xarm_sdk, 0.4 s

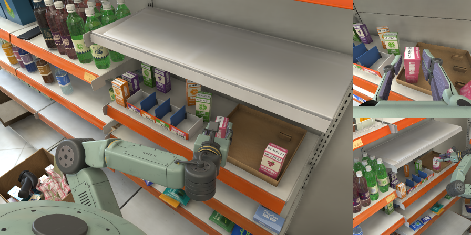R 631 -154 872, 95 -9 -29, -9 -100 0, 45. Base. Camera 70 -172 1417, 72 19 -67, 22 -97 -4
arm.set_servo_cartesian([631.5, -154.0, 872.2, 179.4, -73.2, -4.7])
arm.set_gripper_position(320)
base.move(0.0, 0.0, 0.0)

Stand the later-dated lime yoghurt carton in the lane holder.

arm.set_servo_cartesian([638.0, -150.6, 899.5, 179.5, -73.2, -8.8])
arm.set_gripper_position(441)
